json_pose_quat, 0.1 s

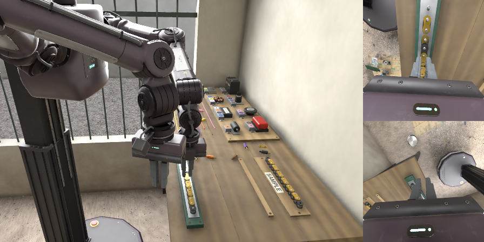R 424 -339 192, 0 0 -100, -100 9 0, 10. L 463 -106 51, 0 0 -100, 97 26 0, 10. Base. Camera 538 -833 596, -12 89 -44, 99 14 2
{"right": {"position": [0.424, -0.339, 0.192], "rotation": [0.001, -0.675, 0.738, 0.000], "gripper": 0.010}, "left": {"position": [0.463, -0.106, 0.051], "rotation": [0.001, 0.609, 0.793, -0.002], "gripper": 0.010}, "base": [0.000, 0.000, 0.000]}

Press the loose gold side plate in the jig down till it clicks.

{"left": {"position": [0.463, -0.107, 0.048], "rotation": [0.000, 0.609, 0.793, -0.002]}}
